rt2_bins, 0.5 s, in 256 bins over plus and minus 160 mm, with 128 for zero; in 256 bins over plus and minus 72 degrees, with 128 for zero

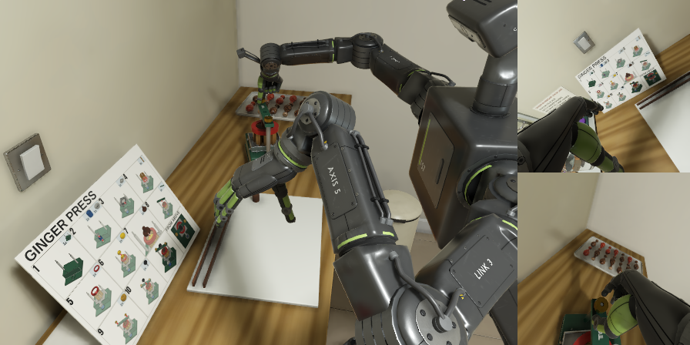R 521 -608 204, 23 -4 -97, -18 -98 0, 23, tips 15 20 124, 15 73 125, 6 44 74, -10 40 66, -21 39 59. L 449 195 307, 0 0 -100, -100 0 0, 96, tips 15 12 123, 21 -106 124, 4 -106 125, -13 -107 122, -28 -104 102. Base. Camera 385 726 736, 9 -84 -54, -99 -11 -1

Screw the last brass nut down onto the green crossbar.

0 128 128 128 129 146 224 193 128 128 128 128 128 128 128 128 128 128 128 128 128 128 128 128 128 128 128 128 128 0 128 128 128 128 128 128 128 128 128 128 128 128 128 128 128 128 128 128
